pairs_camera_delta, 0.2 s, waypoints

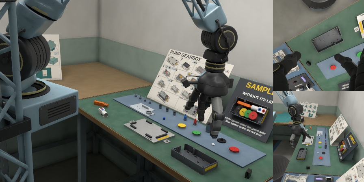R 232 103 1006, -5 95 32, -13 -32 94, 94, tips 0 -61 176, 30 120 162, 0 56 178, -30 120 162. Camera 579, 5 -95 -32

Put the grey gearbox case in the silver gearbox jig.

position x=-11 y=+17 z=+27 rotation rx=-0.8 ry=+16.1 rz=+5.4 grip=-4 thumb thumb_x=+0 thumb_y=+5 thumb_z=+0 index index_x=+0 index_y=+5 index_z=-4 middle middle_x=+0 middle_y=-1 middle_z=+0 ring ring_x=+0 ring_y=+5 ring_z=-4
